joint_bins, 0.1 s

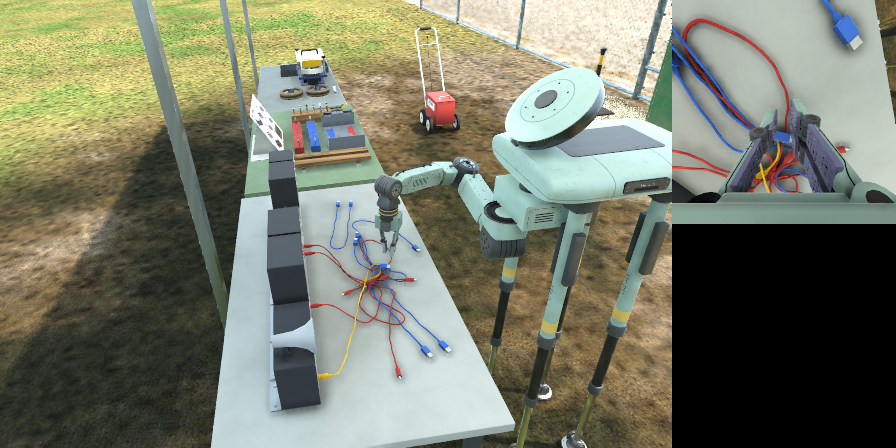R joints 95 98 -72 126 107 -99 -28, 541 -191 876, 0 0 -100, -87 48 0, 17. Torso joints 572. Base. Camera 821 1087 1808, -7 -85 -53, -99 12 -7

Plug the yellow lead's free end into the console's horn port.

128 126 125 130 125 129 129 36 128 128 128 128
